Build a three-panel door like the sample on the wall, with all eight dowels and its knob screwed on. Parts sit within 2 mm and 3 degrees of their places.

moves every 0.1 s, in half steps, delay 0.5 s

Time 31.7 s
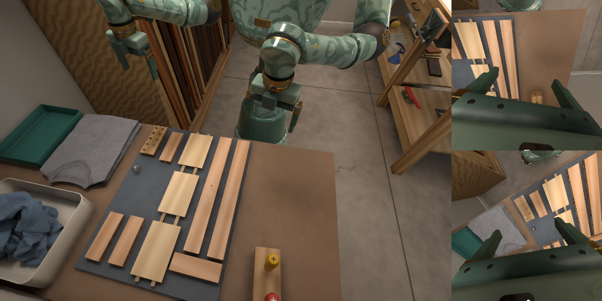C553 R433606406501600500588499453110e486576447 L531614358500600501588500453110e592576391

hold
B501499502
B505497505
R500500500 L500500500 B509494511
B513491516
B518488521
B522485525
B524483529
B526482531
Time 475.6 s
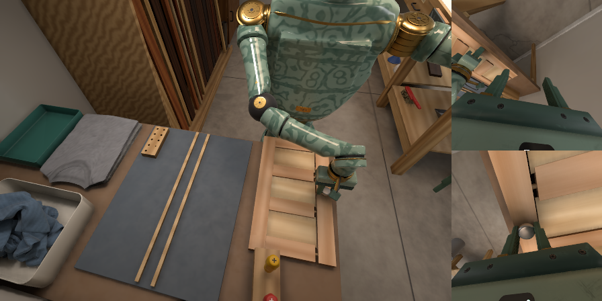C553 R585682337501600500402501519029e529624384 L635631304470594483547500412070e696594369

R469424508493500465500
R465430509494500467500
R463434509494500467500
R459438510494502467500
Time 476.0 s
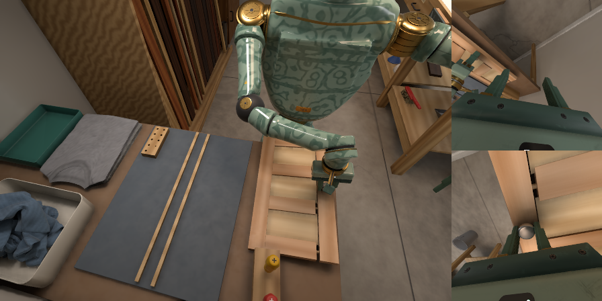C553 R583671338520598496404520519029e513625386 L635631304470594483547500412070e696594369

R455440511494502467500
R450444513493500465500
R448446513493500465500
R444452514494500467500
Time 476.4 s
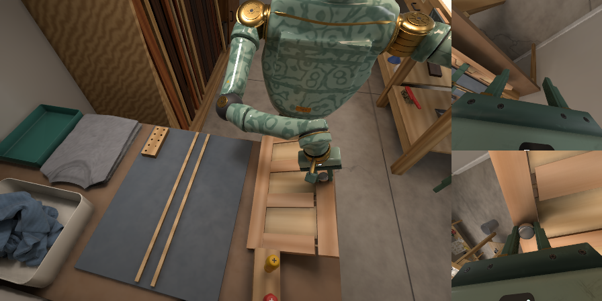C553 R576657339545589491413546517029e497628391 L635631304470594483547500412070e696594369

R442456514494500467500
R440460515494500467500e466528556
R438464515494500467500e473528556
R436470516494500467500
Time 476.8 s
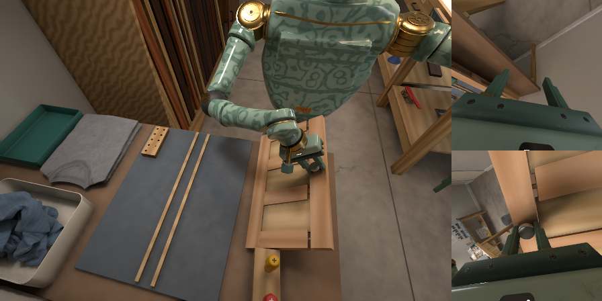C553 R566645341566574487428568514029e485632401 L635631304470594483547500412070e696594369

R434474514496502466500
R432478515496502466500
R432484515494500467500
R430490515494500467500
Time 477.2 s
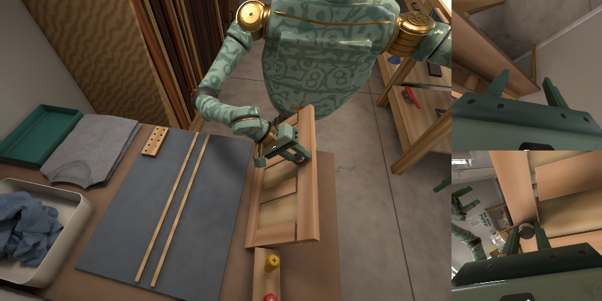C553 R554636344583554484447584509029e478638413 L635631304470594484547500412070e696594369

R432494517494500467500
R440498515495500470500
R450502513496500476500
R465504509498500482500
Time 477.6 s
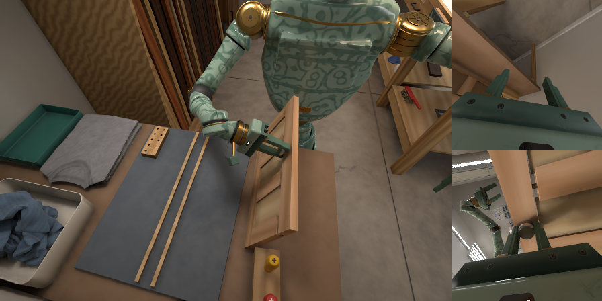C553 R542631346593533482468594506029e474641421 L635631304470594483547500412070e696594369

R479504507499500488500
R491502504
hold
hold
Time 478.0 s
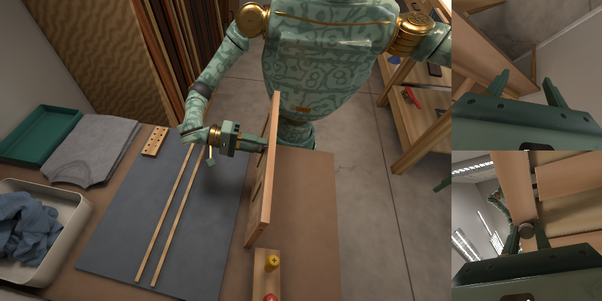C553 R526630349598505480494600500029e474645431 L635631304470594483547500412070e696594369

hold
hold
R500508502
R500512502
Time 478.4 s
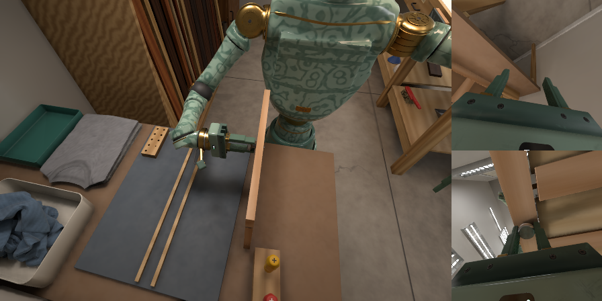C553 R521630350598497480502600499029e474646432 L635631304470594483547500412070e696594369

hold
hold
R502514501 L490476509500506500500
R502516501 L475452523500514502460
R500520502 L450440546499530504460
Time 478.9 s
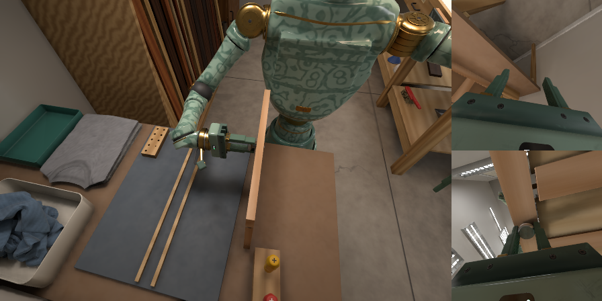C553 R521630350598497480503600499029e474646432 L635631305470594483547499412070e696594369

R500522502 L426442568499548504460
L413450581499558504465
L406460587499558504500
L405468590499558504500
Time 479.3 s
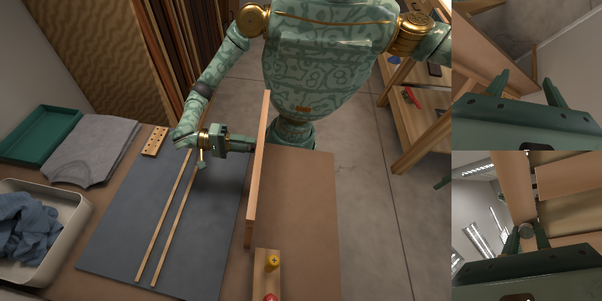C553 R521630350598497480503600499029e474646432 L633626307468594485543500410066e695592369

L405472590499558504500
L405476590499558502500
L405480590499558502500
L405484592499558502500
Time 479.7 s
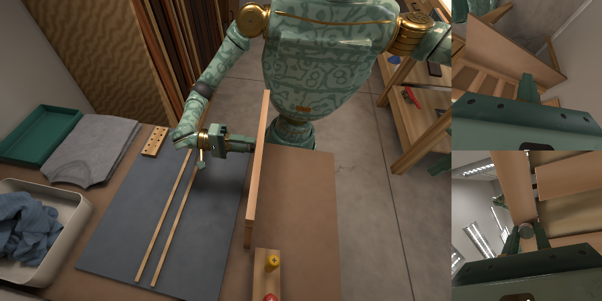C553 R521630350598496480504600498030e475646432 L616615322462592496507499400000e691590365

L405486592499558502500
L405490592496556501500
L405492590496556501500
L407496589498556500500
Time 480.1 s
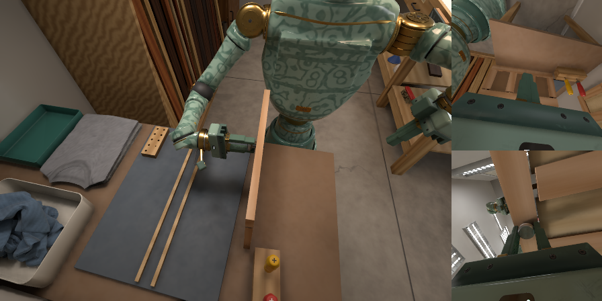C553 R521630350598496480504600498030e475646432 L597611341462592511466497406000e681588357

L409498589498558500500
L409502589498558499500
L408504587498558499500
L408508587497558497500
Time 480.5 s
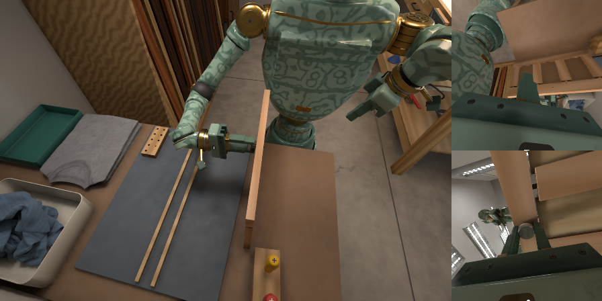C553 R521630350598496480504600498030e475646432 L577608361469592523431495428000e661585349

L410514586497560497500e358506527
L414522583497560497500
L418530578499560494500
L438538559499546494500
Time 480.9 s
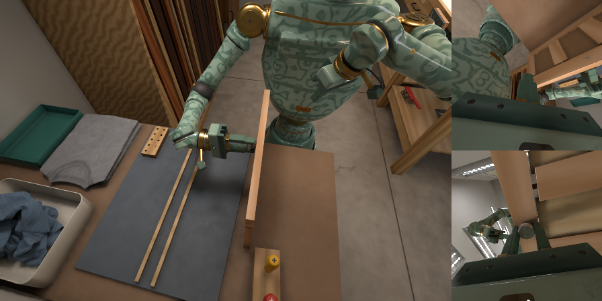C553 R521630350598496480504600498030e475646432 L559608379482593532407495462000e634583347

L462540536500530498500
L483526513500514500500
L494510501
hold
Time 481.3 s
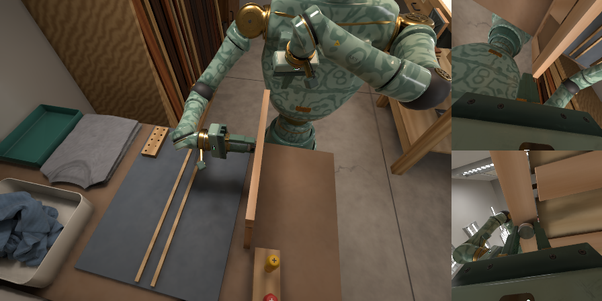C553 R521630350598496480504600498030e474647432 L541612397501594534400499506000e605583355

hold
hold
hold
hold
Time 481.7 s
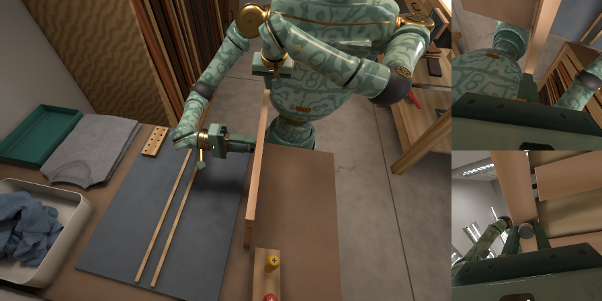C553 R521630350598496480504600498030e474647432 L536618402507594534402501520000e597586360

hold
hold
L499500496
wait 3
L498508500
L495518503
L495520503
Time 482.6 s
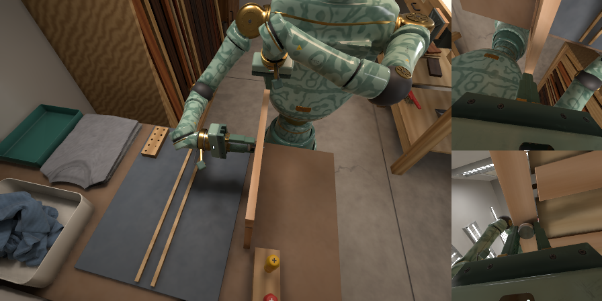C553 R521630350598496480504600498030e474647432 L536618401507594534402500520000e597586359

L494518501
hold
L498504500
hold
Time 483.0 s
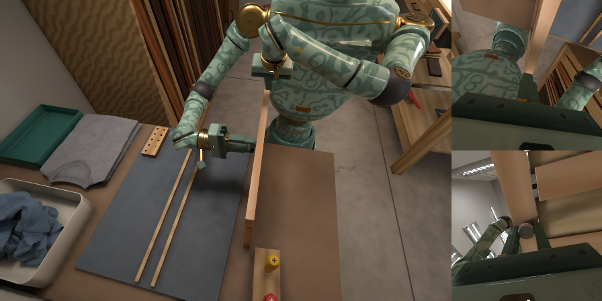C553 R521630350598496480504600498030e474647432 L535620402507594534402500520000e597588360

hold
hold
L500504498
L500508498
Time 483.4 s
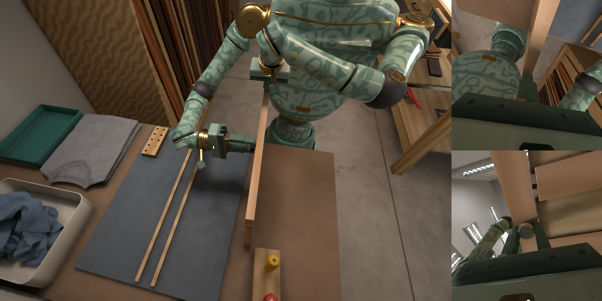C553 R521630350598496480504600498030e474647432 L534622402507594534402500520000e596589360

L500512498
L500512498
L500510498
L500514498
R502522501 L500518498
L500520498498498500500
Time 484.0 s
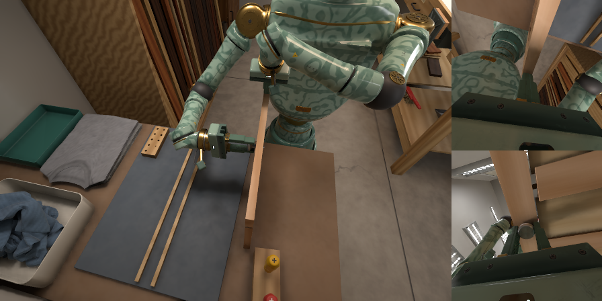C553 R521630350598496480504600498030e474647432 L534624402507594534402500520000e596591360

R502522501 L500522498
L500526498
R502522501 L500528498
L500532498
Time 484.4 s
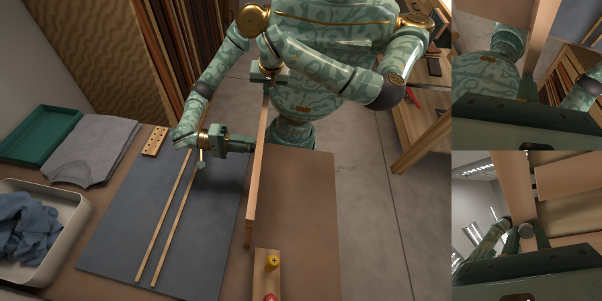C553 R521631350598496480504600498030e474647432 L535624402507594534402500520000e596591360

R502522501 L499534496
L499538496
R502522500 L497500497
R502522500503498503500 L497502497500500500500
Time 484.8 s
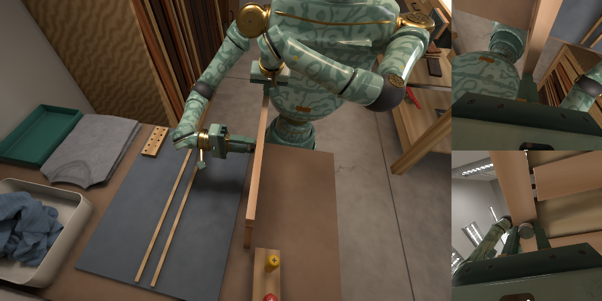C553 R521631350598496480503600498030e475647432 L535625402506594534402499519000e597592360

hold
hold
hold
hold
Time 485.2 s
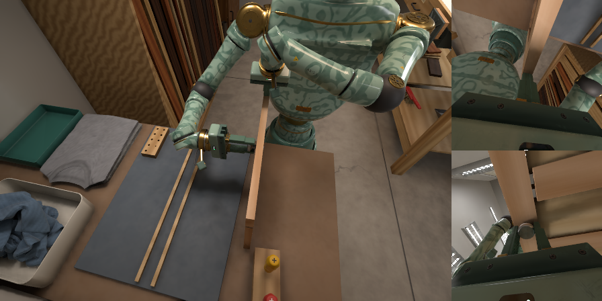C553 R521631350598496480504600498030e475647432 L535625402506594533402500519000e597592360

L497474497500496500500
L497446488496486501500
L490426461490462502500
L482424428487438505500
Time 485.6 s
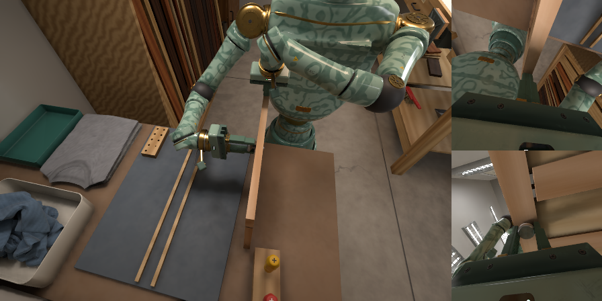C553 R521631350598496480504600498030e475647432 L534625402505594534402499519000e597592359

L476432397488426509500
L474446381490422511500
R502524500 L472460371491422513500e536476487
L471468367494422516500
